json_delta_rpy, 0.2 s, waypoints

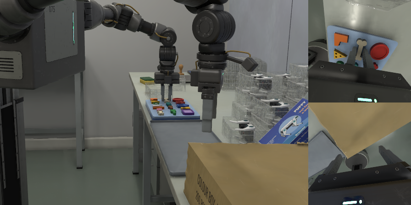R 582 -206 204, 0 0 -100, 0 -100 0, 110. L 304 733 40, 0 0 -100, 94 33 0, 20. Camera 656 -1138 452, -21 95 -22, 98 22 2

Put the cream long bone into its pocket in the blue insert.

{"right": {"position": {"x": -0.1, "y": -0.1, "z": 0.0}, "rotation": {"roll": 0.0, "pitch": 0.0, "yaw": -0.1}}, "left": {"position": {"x": 0.0, "y": -0.1, "z": 0.4}, "rotation": {"roll": 0.1, "pitch": 0.0, "yaw": 0.0}, "grip": 0.23}}
